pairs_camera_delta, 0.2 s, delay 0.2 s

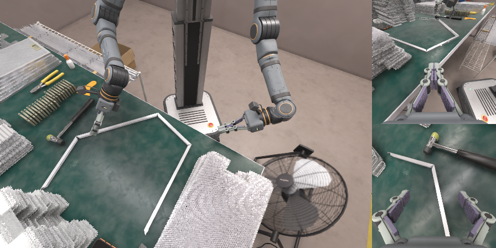R -353 2 742, -53 70 48, -14 -63 77, 106. L 144 20 736, -92 29 26, -10 -82 56, 0. Camera 1436, 1 -56 -83

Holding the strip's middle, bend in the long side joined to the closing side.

R: position x=+2 y=+12 z=+22 rotation rx=+9.4 ry=-18.1 rz=+2.0 | L: position x=-72 y=+8 z=+9 rotation rx=+0.8 ry=+10.4 rz=+2.4
